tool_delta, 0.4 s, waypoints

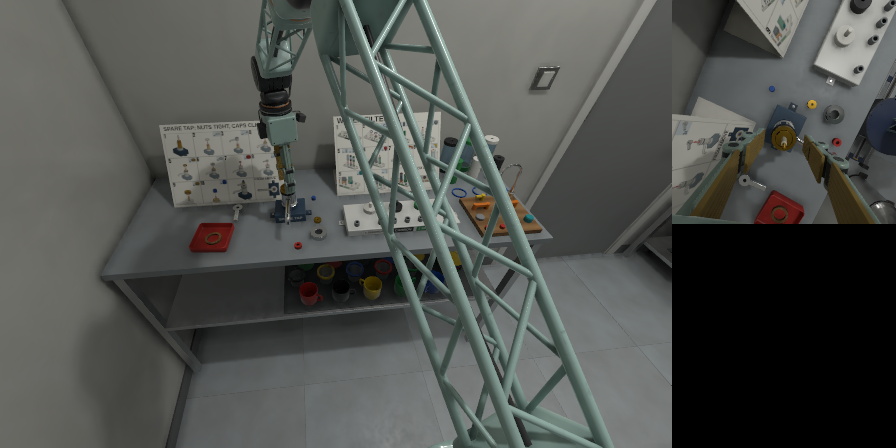R -169 580 822, 0 100 0, 39 0 -92, 74. Camera 737, 0 69 72, 100 0 0

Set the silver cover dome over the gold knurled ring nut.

R507518435500499463500
